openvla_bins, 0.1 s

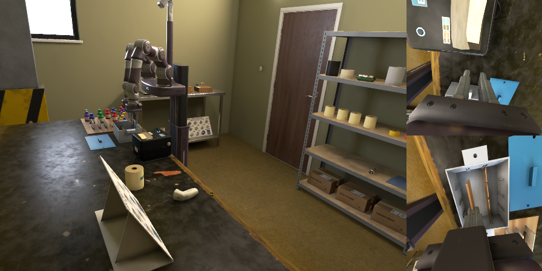R -555 -147 2055, -1 96 27, -88 12 -47, 2. L -458 -89 1804, -4 94 33, -88 12 -47, 22. Base. Camera 1622, 5 -94 -33

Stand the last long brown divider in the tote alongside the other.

131 129 124 128 128 128 0 128 128 128 128 128 128 60 128 128 128
